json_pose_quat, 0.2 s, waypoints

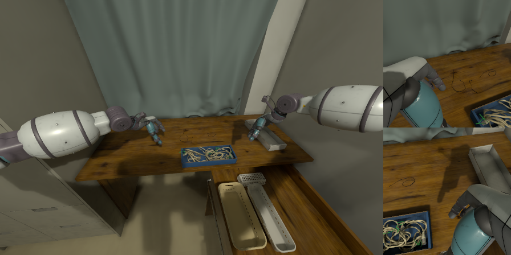R 736 -335 287, -27 52 -81, 83 -31 -47, 60, tips 21 3 153, 21 113 155, 9 55 93. L 741 173 293, 1 -51 -86, -100 -1 0, 60, tips 21 -3 153, 21 -113 155, 9 -54 93. Base. Head 0 36. Camera 173 0 750, 81 0 -58, 0 -100 0
{"right": {"position": [0.736, -0.335, 0.287], "rotation": [0.304, -0.809, -0.502, -0.024], "gripper": 0.060, "thumb": [0.021, 0.003, 0.153], "index": [0.021, 0.113, 0.155], "middle": [0.009, 0.055, 0.093]}, "left": {"position": [0.741, 0.173, 0.293], "rotation": [0.184, 0.687, -0.678, 0.187], "gripper": 0.060, "thumb": [0.021, -0.003, 0.153], "index": [0.021, -0.113, 0.155], "middle": [0.009, -0.054, 0.093]}, "base": [0.000, 0.000, 0.000], "head": [0.002, 0.621]}

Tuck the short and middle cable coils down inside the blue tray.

{"done": true}
